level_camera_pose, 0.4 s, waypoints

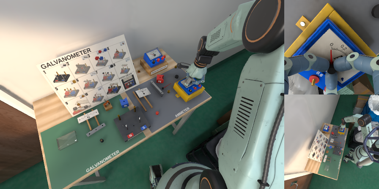R 274 606 456, 0 100 0, 70 1 72, 9, tips 0 -13 132, 11 6 132, -11 6 132. Base. Camera 677, 0 85 53, 100 0 0
R568652364500600500570501572009t500500500i500500500m500500500 B500500500

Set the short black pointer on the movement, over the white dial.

R568652364500600500570501572017t500496501i503503501m497502501
